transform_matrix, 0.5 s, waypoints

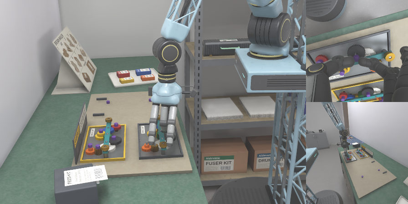R 459 340 66, 1 3 -100, 18 98 3, 7, tips 0 -18 158, 30 110 168, 0 13 161, -30 109 169. Base. Camera 407 1512 639, 8 -92 -37, -100 -7 -3
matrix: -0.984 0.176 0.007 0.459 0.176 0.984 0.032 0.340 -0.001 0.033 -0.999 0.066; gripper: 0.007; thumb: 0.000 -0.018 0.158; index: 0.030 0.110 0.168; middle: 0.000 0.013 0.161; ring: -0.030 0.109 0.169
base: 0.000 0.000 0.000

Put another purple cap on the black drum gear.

matrix: -0.984 0.176 0.007 0.458 0.176 0.984 0.033 0.340 -0.001 0.034 -0.999 0.054; gripper: 0.000; thumb: 0.000 -0.015 0.157; index: 0.030 0.109 0.168; middle: 0.000 0.010 0.159; ring: -0.030 0.109 0.168
